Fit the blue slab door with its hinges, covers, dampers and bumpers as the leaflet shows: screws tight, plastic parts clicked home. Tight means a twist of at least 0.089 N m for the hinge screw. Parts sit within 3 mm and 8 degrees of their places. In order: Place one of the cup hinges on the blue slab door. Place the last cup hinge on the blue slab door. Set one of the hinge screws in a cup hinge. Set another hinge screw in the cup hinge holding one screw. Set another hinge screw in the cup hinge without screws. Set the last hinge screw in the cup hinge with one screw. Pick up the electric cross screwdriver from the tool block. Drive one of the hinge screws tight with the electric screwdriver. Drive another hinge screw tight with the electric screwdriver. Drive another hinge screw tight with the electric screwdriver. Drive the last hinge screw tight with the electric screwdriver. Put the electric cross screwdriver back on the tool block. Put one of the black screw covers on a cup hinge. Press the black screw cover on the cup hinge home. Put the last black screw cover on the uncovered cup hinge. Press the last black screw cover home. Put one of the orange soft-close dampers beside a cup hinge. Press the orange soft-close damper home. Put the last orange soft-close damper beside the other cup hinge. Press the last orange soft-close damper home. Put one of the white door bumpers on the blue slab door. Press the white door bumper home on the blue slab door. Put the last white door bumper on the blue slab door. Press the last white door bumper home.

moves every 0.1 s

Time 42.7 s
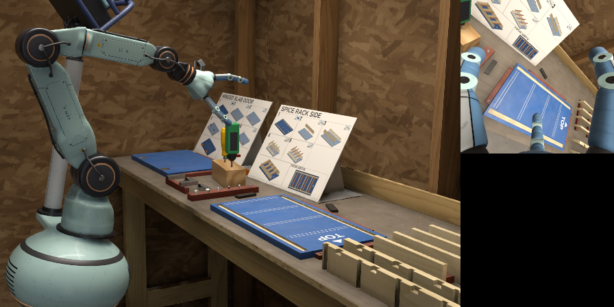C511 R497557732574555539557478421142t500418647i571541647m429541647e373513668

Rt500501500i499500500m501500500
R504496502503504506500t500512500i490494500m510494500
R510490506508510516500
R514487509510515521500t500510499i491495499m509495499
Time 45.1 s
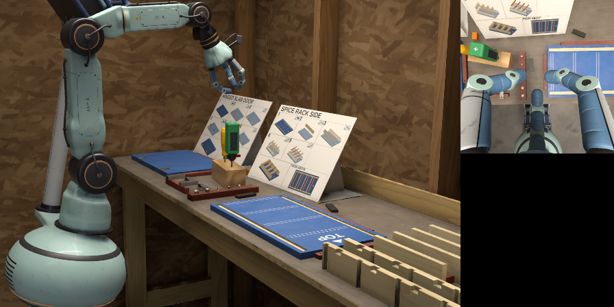C511 R500545747544587523502525403035t500473646i521512646m479512646e397506691

B503529500
B503531500
B503533500
B503535500
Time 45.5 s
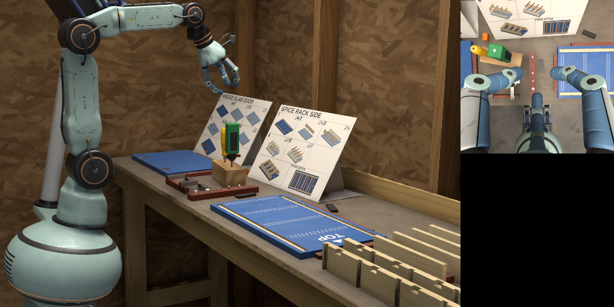C511 R495545760544587523502525403043t500470646i525515647m475515647e391506703

B504537500
B504538500
B503537500
B503536500
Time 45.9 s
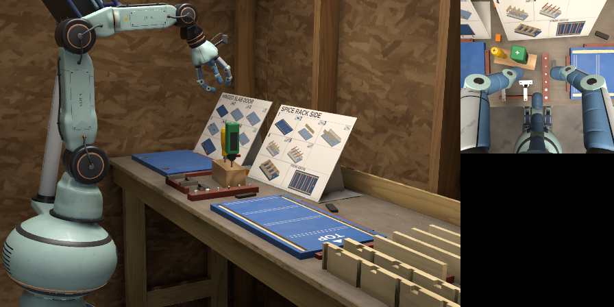C511 R488545775544587523502525403044t500470646i525515647m474515647e385506719

B503535500
B503534501
B503532501
B503529500
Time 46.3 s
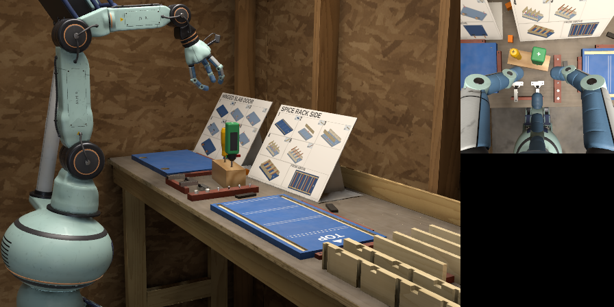C511 R482545789544587523502525403044t500470646i526515647m474515647e379506732

B503526500
B502522500
B502518500
B501515500
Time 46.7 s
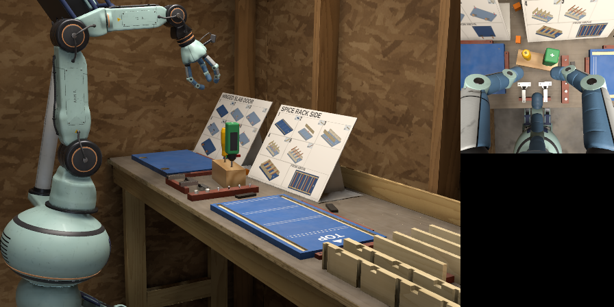C511 R479545798544587523502525403044t500470646i526515647m474515647e375506742

B501511500
B501506500
hold
hold
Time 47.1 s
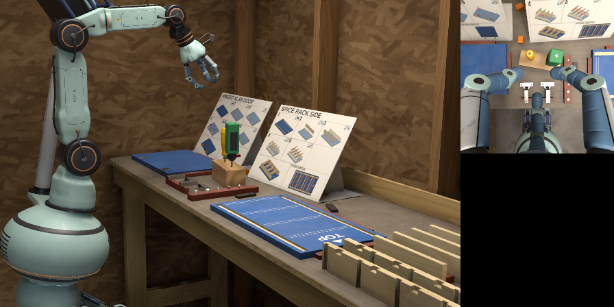C511 R478545800544587523502525403044t500470646i526515647m474515647e374506745

hold
hold
hold
hold
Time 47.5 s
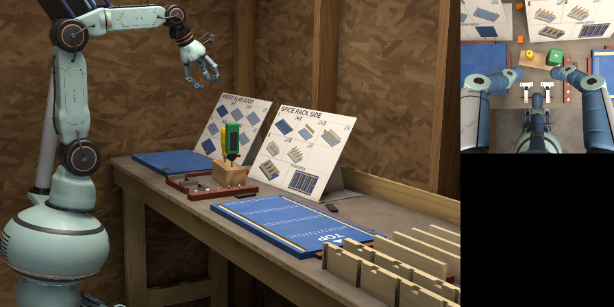C511 R478545800544587523502525403044t500470646i526515647m474515647e374506745

R497520494496496503500
R494540488493492506500
R494547486492491506500
R493547485491491506500
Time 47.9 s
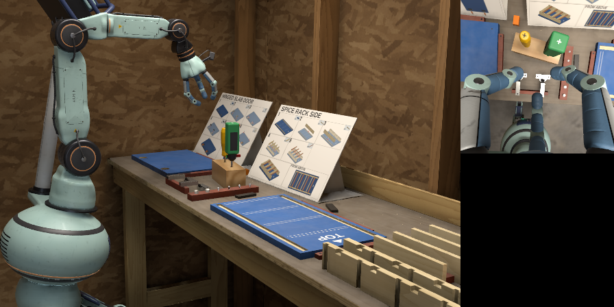C511 R475562795535592519511516402044t500470646i526515647m474515647e374506746

R493547485492491507500
R493547485492491508500
R493547485492490508500
R493546486493490507500
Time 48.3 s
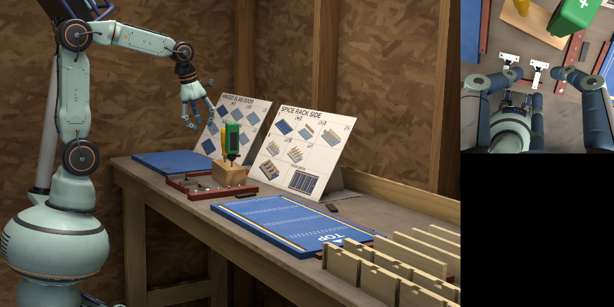C511 R472583788522597512525506403044t500470646i526515647m474515647e377506749

R493546486494491507500
R494547485494491508500
R494547486494490508500
R493547486494490508500
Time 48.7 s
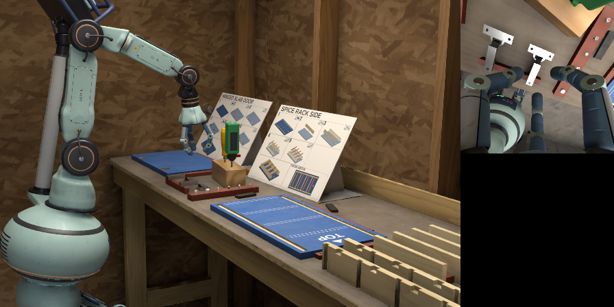C511 R468604781509599505538501408044t500470646i526515647m474515647e385506752

R493547486494490508500
R494544486495491508500
R496526491497494505500
R499508497
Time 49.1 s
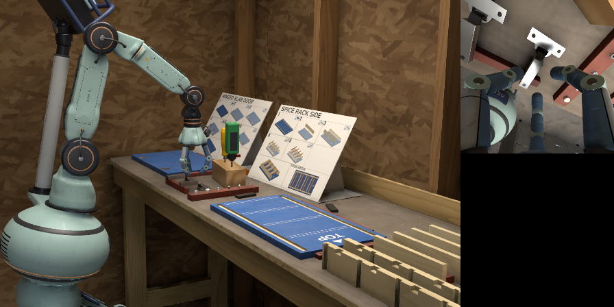C511 R466619776500600500548500412044t500470646i526515647m474515647e396508756

hold
hold
R500512501
R500523502
